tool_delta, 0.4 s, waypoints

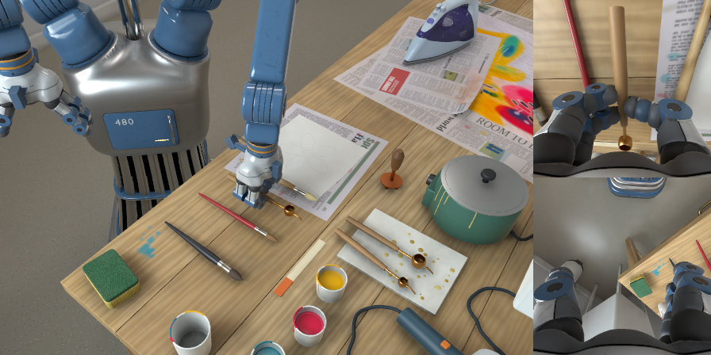R -391 518 631, 0 100 0, 99 0 12, 115, tips 0 -72 116, 15 70 117, -15 70 117. L -14 704 637, -5 100 -6, 62 8 78, 4, tips 0 14 104, 15 -13 108, -15 -13 108. Camera 747, 0 72 70, 100 0 0

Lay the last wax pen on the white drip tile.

R500500500 L495501478500500500496t500491493i500510493m500510493
